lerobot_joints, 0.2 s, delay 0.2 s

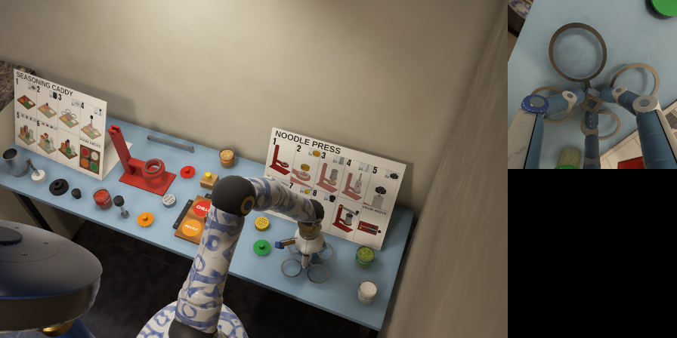R joints 15 39 -23 110 26 35 -48, 424 -244 799, 1 0 -100, 99 -13 1, 24, tips 0 -19 146, 18 9 147, -18 9 146. Torso joints 496. Base. Camera -314 -253 2195, 60 13 -79, 14 -99 -5
{"j1.pos": 15.2, "j2.pos": 39.3, "j3.pos": -23.5, "j4.pos": 110.5, "j5.pos": 26.4, "j6.pos": 35.0, "j7.pos": -48.0, "grip.pos": 17, "thumb_x.pos": 0.0, "thumb_y.pos": -19.5, "thumb_z.pos": 145.5, "index_x.pos": 17.9, "index_y.pos": 9.5, "index_z.pos": 146.5, "middle_x.pos": -17.9, "middle_y.pos": 9.3, "middle_z.pos": 146.2, "t1.pos": 495.9, "forward.pos": 0.0, "left.pos": 0.0, "turn_left.pos": 0.0}

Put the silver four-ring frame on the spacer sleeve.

{"j1.pos": 2.3, "j2.pos": 31.8, "j3.pos": -29.2, "j4.pos": 112.7, "j5.pos": 23.4, "j6.pos": 40.7, "j7.pos": -36.7, "grip.pos": 6, "thumb_x.pos": 0.0, "thumb_y.pos": -13.5, "thumb_z.pos": 143.5, "index_x.pos": 6.9, "index_y.pos": 4.5, "index_z.pos": 141.5, "middle_x.pos": -6.9, "middle_y.pos": 5.3, "middle_z.pos": 141.2, "t1.pos": 495.9, "forward.pos": 0.0, "left.pos": 0.0, "turn_left.pos": 0.0}
